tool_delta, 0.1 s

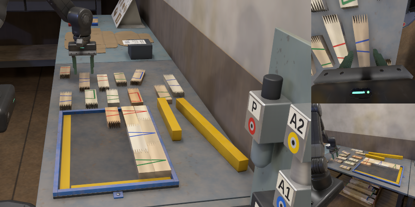R -289 560 1576, 0 100 0, -99 0 -16, 57. Base. Camera 619, 1 41 91, 100 -2 0

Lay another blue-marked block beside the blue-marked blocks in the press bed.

R500499502500500500500 B500500500
